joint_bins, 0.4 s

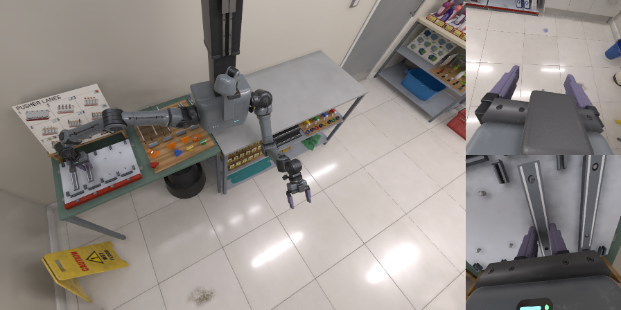R joints -13 118 -98 60 35 54 -73, 32 -873 910, 0 0 -100, 14 -99 0, 27. L joints 33 2 -9 105 20 -87 -11, 675 219 998, 78 0 -62, 0 -100 0, 94. Torso joints 307. Base. Camera 846 -276 2075, -46 20 -87, 34 94 4

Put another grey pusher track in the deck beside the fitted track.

126 125 130 128 127 124 127 0 128 128 128 128 128 128 128 255 128 128 128 128
